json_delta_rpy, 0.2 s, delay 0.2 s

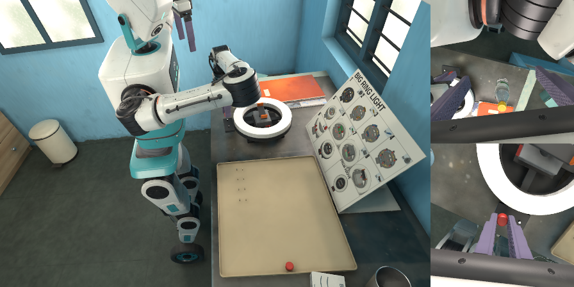R 312 27 106, 0 1 -100, 30 -95 -1, 20. L 184 223 342, 0 0 -100, -35 94 0, 128. Base. Camera 294 -822 789, -4 70 -71, 99 -6 -11

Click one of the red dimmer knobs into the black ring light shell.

{"right": {"position": {"x": 0.6, "y": 0.5, "z": -10.0}, "grip": 0.00}}
